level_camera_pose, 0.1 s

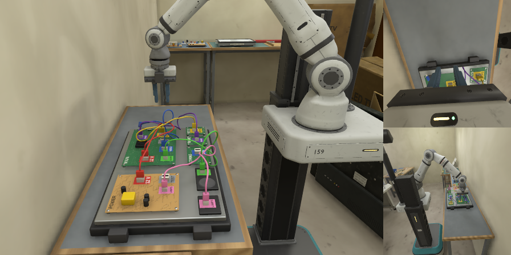R -113 328 999, 1 100 7, 100 -1 1, 31. Base. Camera 468, 0 41 91, 100 1 0
R472582500501600507600499501031 B500500500

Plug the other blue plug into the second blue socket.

R471582499501600508600499501031
